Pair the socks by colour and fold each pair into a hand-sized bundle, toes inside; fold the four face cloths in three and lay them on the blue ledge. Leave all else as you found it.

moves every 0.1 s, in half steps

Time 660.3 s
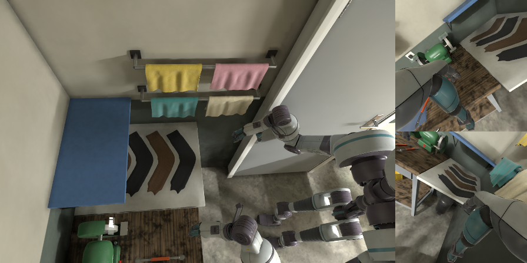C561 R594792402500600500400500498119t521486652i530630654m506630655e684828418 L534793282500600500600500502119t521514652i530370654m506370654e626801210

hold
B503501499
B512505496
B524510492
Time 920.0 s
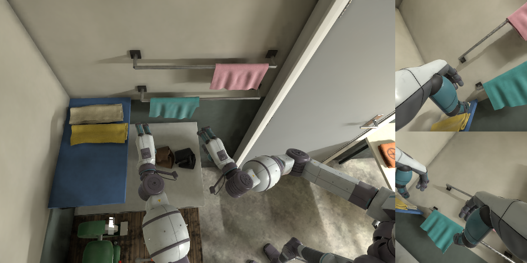C561 R525732368463560571472420553050t521523653i529593654m506593655e647770362 L463727371476561575518579442049t521477653i530407654m506407654e524718211

R561502522520496513500e569524549 L570492533524496508500
R561502524522496512500e573522549 L570492533524496508500
R559502527522496511500e573518547 L570492533526496508500
R560500529522498511500e576516544 L570494531526496508500e514616526
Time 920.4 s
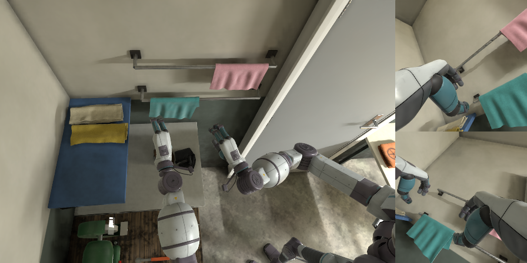C561 R536732373456547577478411541050t521523653i529593654m506593655e662774373 L475725377471549582515587454049t521477653i530407654m506407654e525737212

R562502530522498512500e577528534 L570500533526496508500e522620535
R560498531523496514500e578530530 L570496533526496510500e530624544
R558502531524496512500e580522529 L570506533526498510500e539634552
R558498531527500514500e576510532 L570506533528498511500e555646564
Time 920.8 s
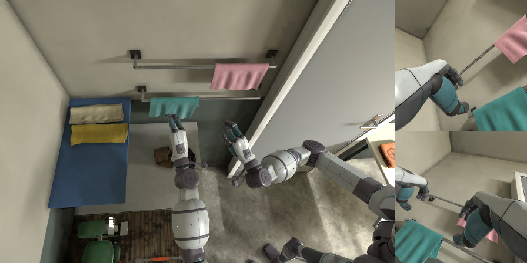C561 R550731380450527582486404523050t521523653i529593654m506593655e678779380 L492723385466530589510596472049t521477653i530407654m506407654e530760220

R558500531525502516500e574504528 L572506531530496511500e573656575
R554502532525500514500 L569510527528496510500e584650579
R552498532525500514500 L565508524528496510500e586628575
R552496532525502514500 L565508526528496511500e564584558
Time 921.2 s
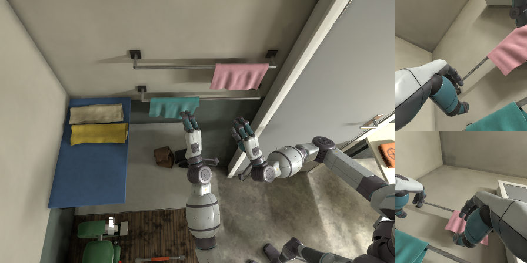C561 R560730386449509585495400507050t521523653i529593654m506593655e693780386 L504723390463512592504599489049t521477653i530407654m506407654e544787234

R552496532525502516500 L569510527528498511500e542546544
R551496536527502516500 L570506529530498511500e523518539
R547498539527502516500 L568510531528498511500e517508540
R544498543525502516500 L562510534529498513500
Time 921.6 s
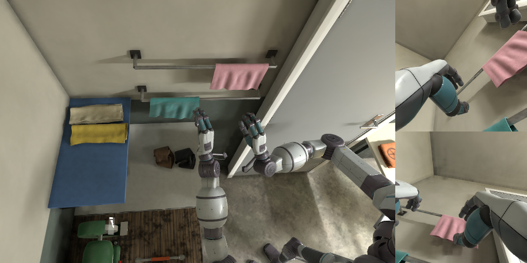C561 R572728393450485585508401487050t521523653i529593654m506593655e706778389 L520724395460487591495599512049t521477653i530407654m506407654e551794242

R540496546525502514500 L557506537529498513500
R537498551522502512500 L551506540526498510500
R534496557520502511500e535480514 L546504547522498509500
R529492566516502510500e529476515 L539500554518498509500
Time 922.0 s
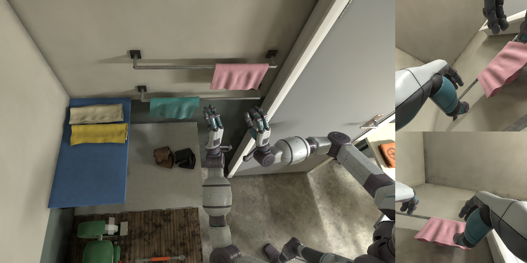C561 R581726404453466582517406471050t521523653i529593654m506593655e714776392 L531724403461468586487595530049t521477653i530407654m506407654e555794254

R526490573513502508500e524476512 L534496559515498508500
R520494572512502508500e518482509 L528498558513498506500
R517494566511500506500 L523498555513498506500
R511496553509500505500 L515498544509500505500
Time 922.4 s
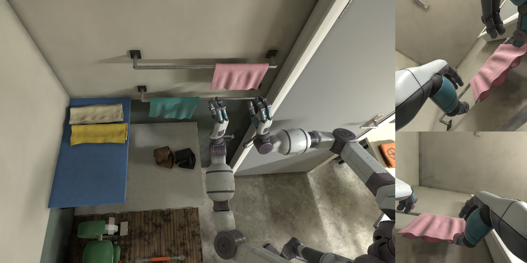C561 R585724418456456578522410462050t521523653i529593654m506593655e718771394 L537723415462456581481590540049t521477653i530407654m506407654e560789270

R507496539507502503500 L509496531507500503500
R504496522 L505496517
hold
hold
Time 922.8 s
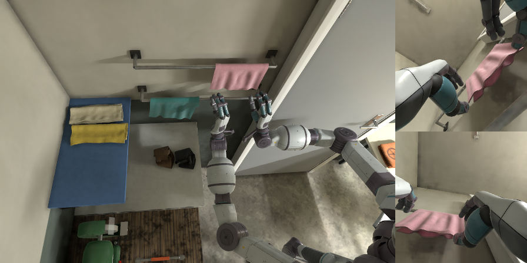C561 R587723424457453577523412459050t521523653i529593654m506593655e719770395 L539722420462453580480588542049t521477653i530407654m506407654e562787276

hold
R498500502 L498498502
R497498509 L497496509
R496494513 L498494512
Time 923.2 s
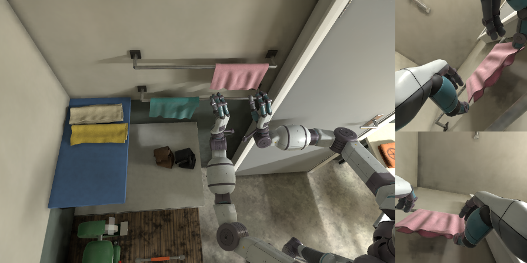C561 R586723425457453577523412459050t521523653i529593654m506593655e719770395 L538721420462453580480588542049t521477653i530407654m506407654e562787277

R497492517 L499494516
R497492519 L499494520
R498492523 L500492524
R496496527 L498492527
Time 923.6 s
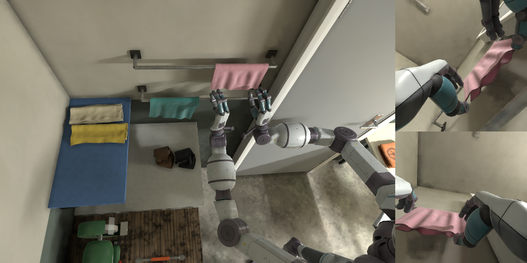C561 R586721429457453577523412459050t521523653i529593654m506593655e718769395 L538720424463453580480588543049t521477653i530407654m506407654e563784281

R495498531 L497494529
R495498529 L496496527
R498496525 L498496523
R498492514e497488505 L498492512
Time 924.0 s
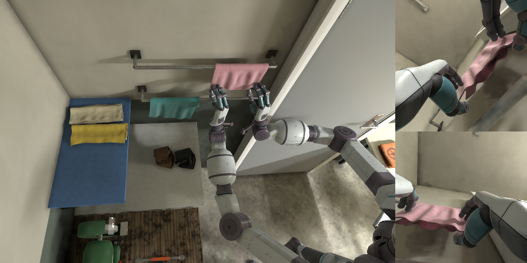C561 R585721435457453577523412459050t521523653i529593654m506593655e716768396 L537719430463453580480588542049t521477653i530407654m506407654e565780286

R501486504 L501486504
R500482500 L500480500
R500482498 L500480500
R500484500 L500482500
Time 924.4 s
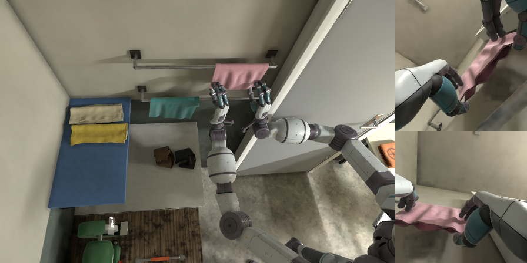C561 R585718435457453577523412459050t521523653i529593654m506593655e716766396 L537716430462453580480588542049t521477653i530407654m506407654e565779287

R500488502 L500486500
R500494502 L500492500
hold
hold
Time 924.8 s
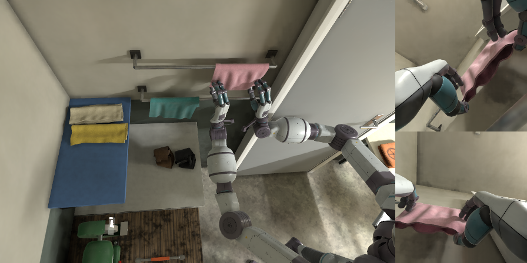C561 R585716435457453577523412459050t521523653i529593654m506593655e717765397 L537713431462453580480588542049t521477653i530407654m506407654e564778287

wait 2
R501502496t500497500i500503500m500503500 L502504498t500504500i500496500m500496500
R501506494t500493500i500507500m500507500 L501506494t500507500i500493500m500493500
R499508496t500491500i500509500m500509500 L501508496t500509500i500491501m500491500
R500506498t500493500 L500506498
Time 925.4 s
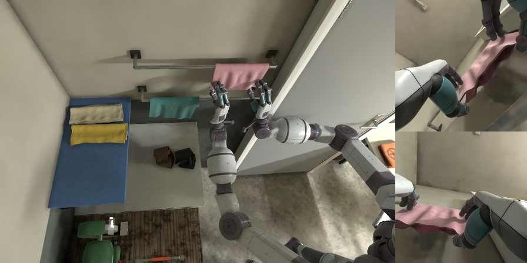C561 R585717435457453577523412459062t521517653i530600654m506600655e717766397 L538715430462453580480588542062t521483653i530400654m506400654e564779286

R500504500 Lt500504500
R500504500 L500504500
R500502500 L500502500
hold
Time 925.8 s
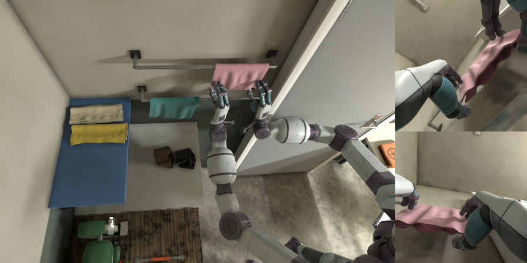C561 R585718435457453577523412459069t521513653i530603654m506603655e717766396 L538715430462453580480588542069t521487653i530397655m506397654e564779286

R500498500 L500496500
R500494500 L500492500
R500488500 L500488500
R500484500 L500486500
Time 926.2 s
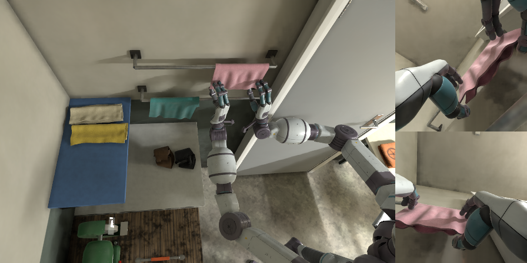C561 R585716435457453577523412459069t521513653i530603654m506603655e717766397 L538714430462453580480588542069t521487653i530397655m506397654e564779286

R500484500 L500484500e490486500
R500486500 L500484500e488484500
R500492500 Le492488499
hold
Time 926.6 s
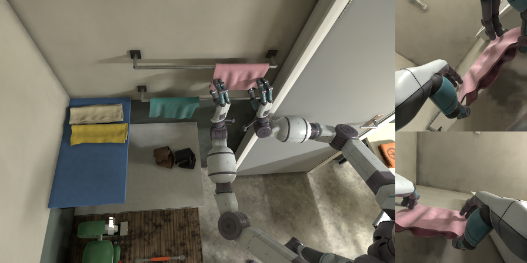C561 R585713435457453577523412459069t521513653i530603654m506603655e717765397 L538711430462453580480588542069t521487653i530397655m506397654e562776286

hold
L500500500
hold
hold
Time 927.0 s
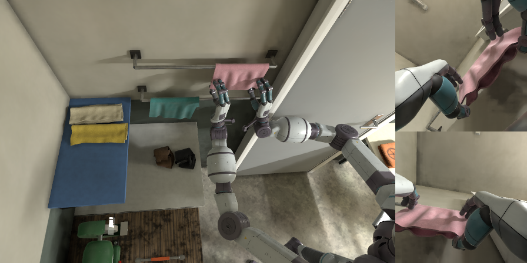C561 R585714435457453577523412459069t521513653i530603654m506603655e717765397 L537711430462453580480588542069t521487653i530397655m506397654e562776286

hold
Rt500503500i500499500m500499500 Lt500498500m500501500
Rt500507500i500495500m500495500 Lt500494500i500504500m500504500
Lm500505500
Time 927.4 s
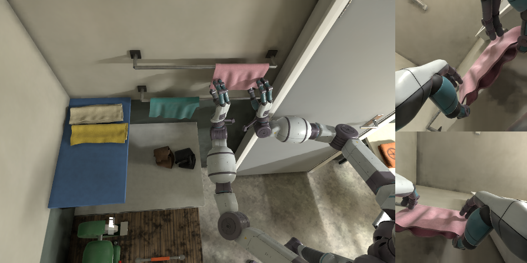C561 R585714435457453577523412459064t521516653i530601654m506601655e717765397 L537711430462453580480588542066t521485653i530398655m506399654e562776286

Rt500505500i500495500m500495500 Lt500495500i500505500m500505500
Rt500503500i500495500m500495500 Lt500496500i500505500m500505500
Rt500503500i500495500m500495500 Li500506500m500505500
Rt500503500i500495500m500495500 Lt500497500i500506500m500505500
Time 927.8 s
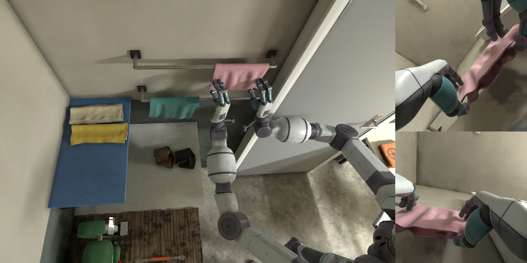C561 R585714435457453577523412459052t521521653i529594654m506594655e717765397 L537711430462453580480588542053t521479653i530405655m506405654e562776286

Rt500504500i500495500m500495500 Lt500497500i500506499m500505500
Rt500504500i500495500m500495500 Lt500496500i500506499m500505500
Rt500504500i500496500m500495500 Lt500496500i500505500m500505500
Rt500504500i500496500m500495500 Lt500496500i500504500m500505500
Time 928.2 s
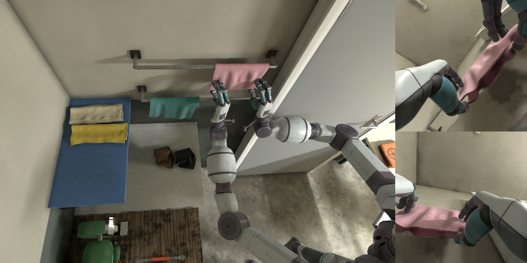C561 R585714435457453577523412459043t521525653i529589654m506589655e717765397 L537711430462453580480588542044t521476653i530412654m506411654e562776286

Rt500504500i500496500m500495500 Lt500496500i500504500m500505500
Rt500504500i500496500m500495500 Lt500496500i500505500m500505500
Rt500504500i500496500m500495500 Lt500496500m500505500
Rt500505500i500496500m500495500 Lt500496500i500504500m500505500
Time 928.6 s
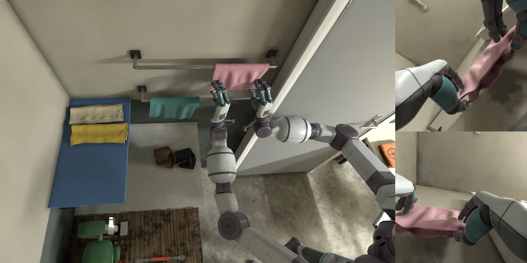C561 R585714435457453577523412459031t522530653i529583654m506581655e717765397 L537711430462453580480588542032t522471653i530418654m506418654e562776286

Rt500505500i500496500m500495500 Lt500495500i500505500m500505500
Rt500505500i500495500m500495500 Lt500495500m500505500
Rt500505500i501495500m500495500 Lt500495500i500505500m500505500
Rt500505500i501495500m500494500 Lt500495500i500505500m500505500
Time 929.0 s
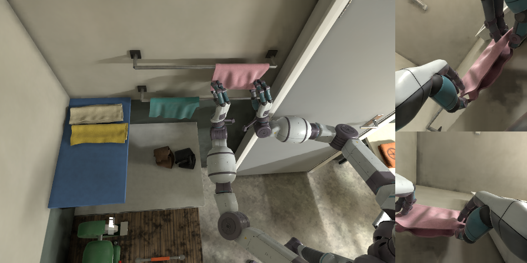C561 R585714435457453577523412459019t522537653i530577655m506575655e717765397 L537711430462453580480588542020t522465653i530424655m506425654e562776286

Rt499505500i500495500m500494500 Lt500495500i500505500m500505500
Rt499505500i500495500m500494500 Lt499495500i500505500m500505500
Rt500505500i500495500m500494500 Lt499495500i500505500m500505500
Rt500505500i500495500m500494500 Lt500495500i500505500m500505500
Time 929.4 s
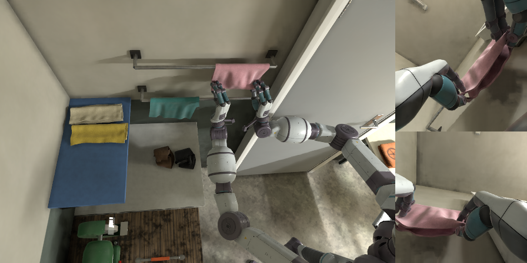C561 R585714435457453577523412459006t521543653i530571655m506568655e717765397 L537711430462453580480588542008t521459653i530430655m506431655e562776286

Rt500505500i500495500m500494500 Lt500495500i500505500m500505500
Rt500505500i500495500m500495499 Lt500495500i500506500m500505500
Rt500506500i500494500m500496499 Lt500495500i500506500m500505500
Rt500507499i500494499 Lt500494500i500506499
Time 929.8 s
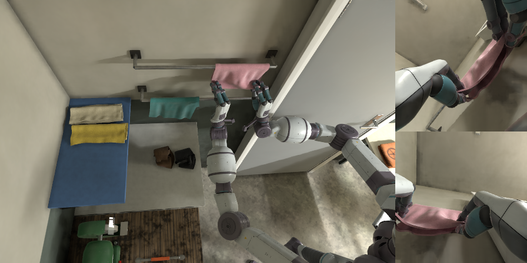C561 R585714435457453577523412459000t521546654i530566656m506563656e717765397 L538711430462453580480588542000t521455654i530434656m506437655e562776286

Rm500496498
Rt501518494i499488496m501493497 Lt501487496i499510497m500504498
Rt503528490i498482493m501490495 Lt502476492i498517494m501508496
Rt503532487i498479491m501489494 Lt503467486i498523490m501511494
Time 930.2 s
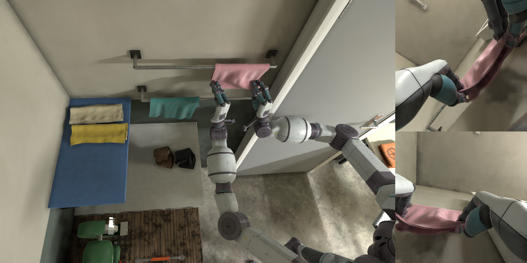C561 R585714435457453577523412459000t521546654i530565656m506562655e717765397 L537711430462453580480588542000t521455655i530436655m505439655e562776286

Ri499479491 Lt504467487
R500502500 Lt504468487
Ri495481491 L500502502
hold
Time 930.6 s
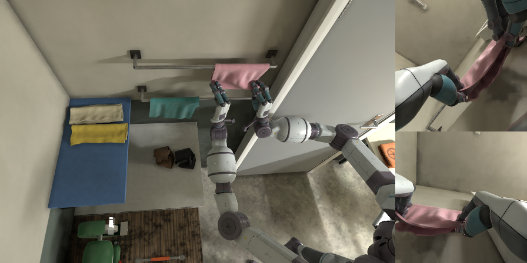C561 R585714435457453577523412459000t521548654i530564655m505561655e717765397 L537711430462453580480588542000t521454654i531436655m505441654e562776286

R500502502i498480491
L498502500
R500502500i501479491
R500502500 L500502500
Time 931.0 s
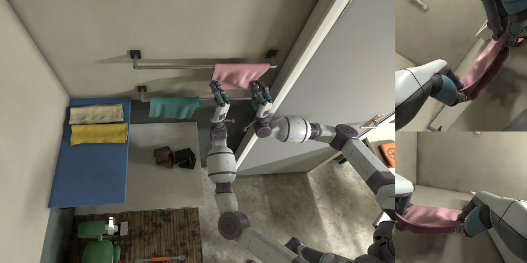C561 R585714435457453577523412459000t522548654i532565655m505561655e717765397 L537712430462453580480588542000t521454654i531436655m505441654e562776286

L500502500
R500502500
L500502502
R500502500 L500502502
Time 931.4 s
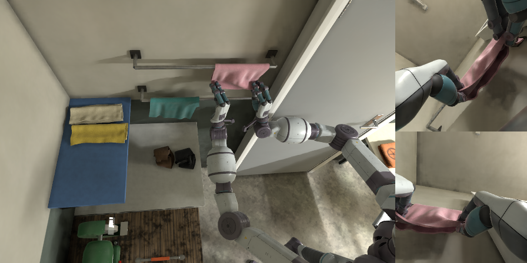C561 R585714435457453577523412459000t521548654i530565655m505561655e717765397 L537712430462453580480588542000t521454654i531436655m505441654e562776286

R500502502 L500502500
L500502500
hold
R500502500 L500502500
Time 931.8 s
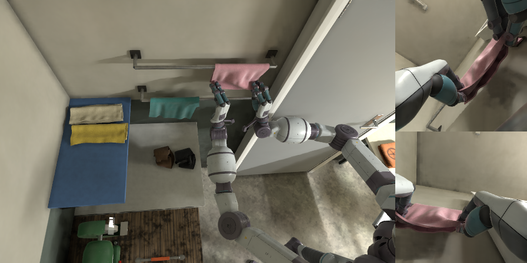C561 R585715435457453577523412459000t521548654i530565655m505561655e717765397 L538712430462453580480588542000t521454654i531436655m505441654e562776287

hold
L498504500
hold
hold
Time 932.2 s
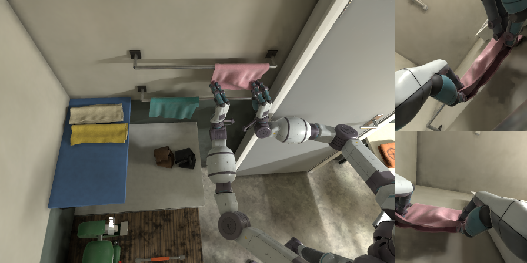C561 R585715435457453577523412459000t521548654i530565655m505561655e717765397 L537713430462453580480588542000t521454654i531436655m505441654e562776287

hold
hold
R500502500
hold
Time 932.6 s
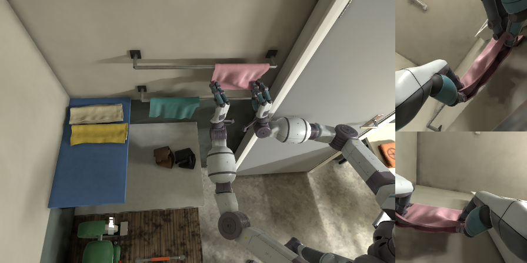C561 R585715435457453577523412459000t521548654i530565655m505561655e717765397 L537713430462453580480588542000t521454654i531436655m505441654e562776287

hold
hold
R501494494 L501496494
R501488484 L504490485
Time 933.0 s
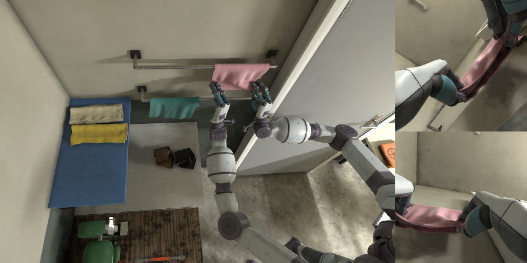C561 R585715434457453577523412459000t521548654i530565655m505561655e717765397 L537712429462453580480588542000t521454654i531436655m505441654e562776286

R503480471 L504482473
R504476463e505492505 L504476465
R503468459e503488506 L501470459
R503460457e503490504 L503462457
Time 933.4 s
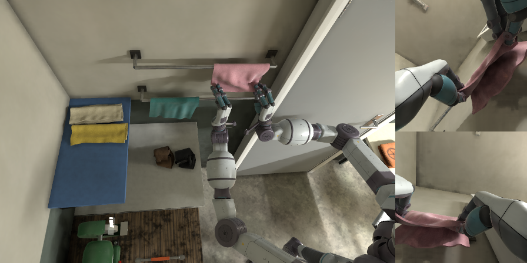C561 R586709427457454577523411459000t521548654i530565655m505561655e718764397 L538707422462454580480589542000t521454654i531436655m505441654e559779280

R505450457496500499500e505488503 L505454459496500499500
R505450459491500495500e507488505 L504454461491500495500
R504446461489500494500e505486507 L504448463487500494500
R504442465487500492500e503482508 L504440463487500494500
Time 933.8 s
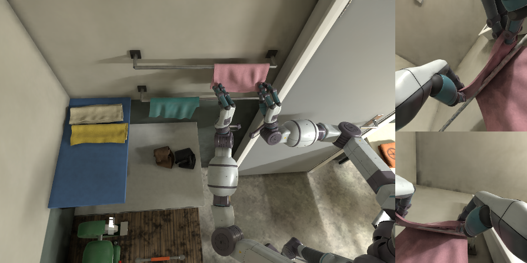C561 R586698418456460580519408465000t521548654i530565655m505561655e719761398 L539696414460461583483592535000t521454654i531436655m505441654e555781272

R505440467487498492500e501480506 L504440465487500494500
R505440469487498492500e497478507 L503440469487500494500
R505440471487500492500e491476508 L503438471487502494500
R503440471487500492500e487474506 L504440473485502492500
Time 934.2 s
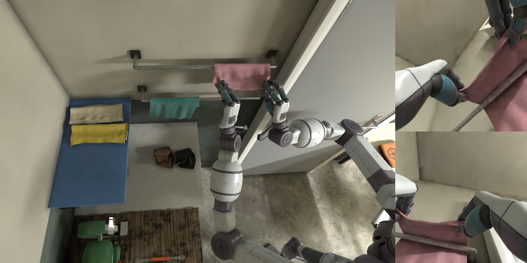C561 R587686412453472584514404475000t521548654i530565655m505561654e718757400 L539684408459472587488596526000t521454654i531436655m505441654e555784269

R504440473487500492500e485472507 L504442473485500492500
R504440475485500492500e483468507 L506438473487500494500m502508496e488482498
R504444477485500492500e481466507 L504440475487500494500e450444478
R502436475484500490500e477460506 L502434473485500492500
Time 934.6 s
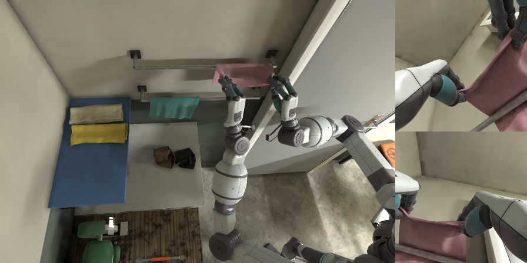C561 R588674407452483586508401486000t521548654i530565655m505561654e714750401 L540672403458483589493599516000t521454654i531436655m506440654e552780269

R502436473484500490500e473458507 L500438476482500491500
R502436473482500491500e470454505 L500436476482500491500
R502436477482500491500e468450505 L500438478480500491500
R504426477485498492500e464444504 L502428475483500493500
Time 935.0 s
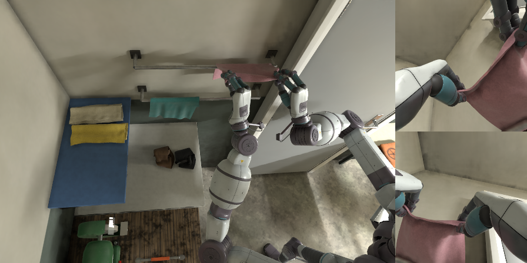C561 R588660402451497587502400497000t521548654i530565655m505561654e708741402 L541658398457496590499600503000t522454654i531436655m506441654e538758261

R502426475485500492500e462442502 L500428476483500493500
R500422474487500492500e455438497 L498424476483500493500
R498426474487500492500e459436495 L494424475485500492500
R496446478484500490500e463448494 L492446479485500492500
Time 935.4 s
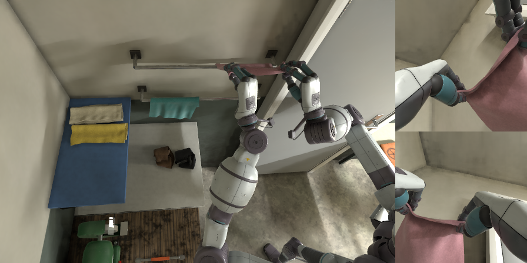C561 R587646397452509587496400508000t521548654i530565655m505561654e700728402 L540644393457509590504600492000t521454654i531436655m506441654e531736255

R492466489487502494500e466462493 L490466488487504494500
R487484496491502495500e470476493 L485482496489508496500
R478500500493504497500 L476498502493510495500
R471500499496506499500 L468502503495512497500
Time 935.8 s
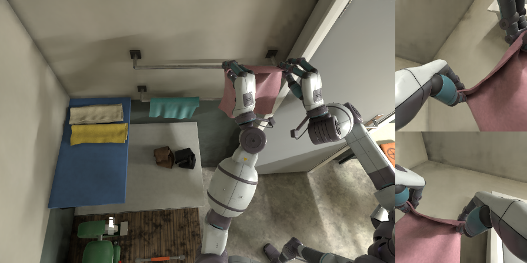C561 R584643396454516587493401515000t521548654i530565655m505561654e693723401 L537642392463516591506599485000t521454654i531436655m506441654e529726250

R463502498496506499500 L462502504496514499500
R456504493496506499500 L454504506496514499500
R448510494495506497500e453488484 L448510507496512499500
R442514495495506497500e450490482 L443514510496512499500
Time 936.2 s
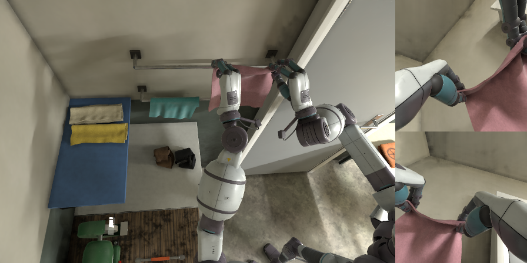C561 R575645395458520589492402518000t521548654i530565655m505561654e683721398 L528643394471519594505598481000t521454654i531436655m506441654e527724245

R435518497496504499500e446496479 L436520515496512499500
R428526496496504499500e443500475 L428526520494514499500
R422532497496506499500e440504471 L423532523494514499500
R420538495496506499500e440506467 L419536524495512497500
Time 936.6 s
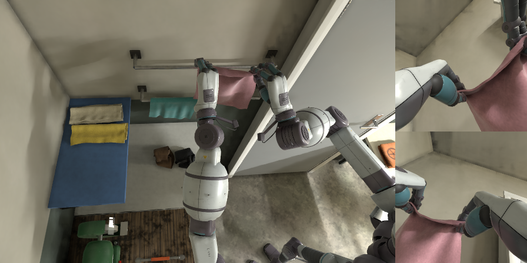C561 R560651395462523590492403522000t521548654i530565655m505561654e671720392 L513649398481523595504597477000t522454654i531436655m506441654e526718241

R422542495497504496500e444510471 L421544525495510497500
R430542495498504498500e453512473 L429542526498510498500
R447536499498502498500 L447534523498508500500
R461526498498502498500 L462524516498504500500
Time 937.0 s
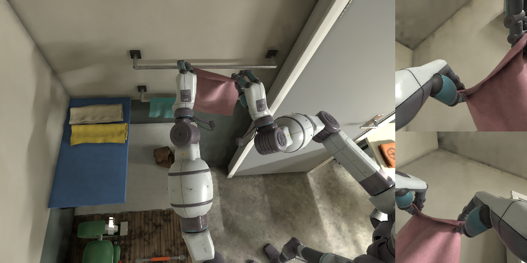C561 R546659394465525590491403524000t521548654i530565655m505561654e661722386 L499657403487525596503597475000t522454654i531436655m506441654e527713242

R480516499 L479514510
L494506503
hold
hold
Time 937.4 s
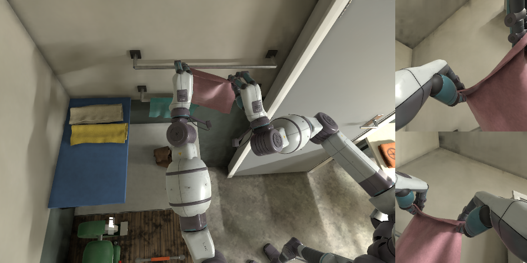C561 R544660394465526590491403524000t521548654i530565655m505561654e658723385 L498659404487525596503597475000t522454654i531436655m506441654e527712243

hold
hold
L498502502
L498502502
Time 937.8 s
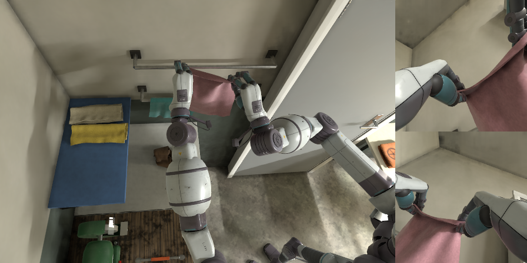C561 R544660394465526590491403524000t521548654i530565655m505561654e659723385 L498659404487526596503597475000t522454654i531436655m506441654e527712243

hold
hold
hold
hold
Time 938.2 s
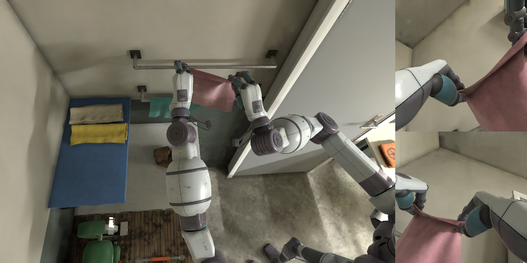C561 R544660394465526590491403524000t521548654i530565655m505561654e659723385 L498659404487526596503597475000t522454654i531436655m506441654e527712243

hold
hold
hold
hold
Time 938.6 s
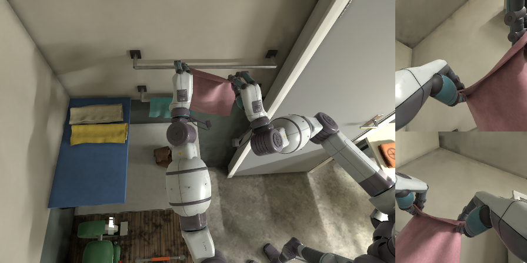C561 R544660394465526590491403524000t521548654i530565655m505561654e659723385 L498659404487526596503597475000t522454654i531436655m506441654e527712243

L500500500
hold
hold
hold
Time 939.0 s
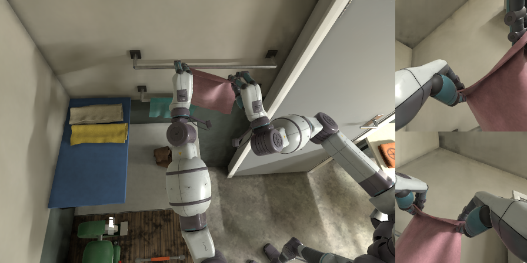C561 R544660394465526590491403524000t521548654i530565655m505561654e659723385 L498659404487526596503597475000t522454654i531436655m506441654e527712243

hold
hold
hold
hold
